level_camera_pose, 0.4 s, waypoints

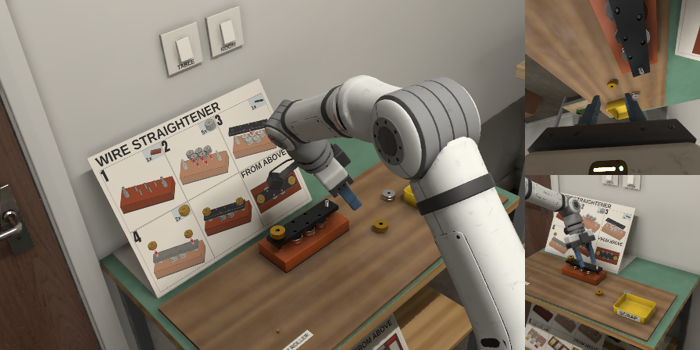R 99 699 905, 45 87 19, -37 -1 93, 44. Camera 825, -6 57 82, 100 10 0
R525675476545587519463499593044

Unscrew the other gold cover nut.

R506676471523597498511499599044
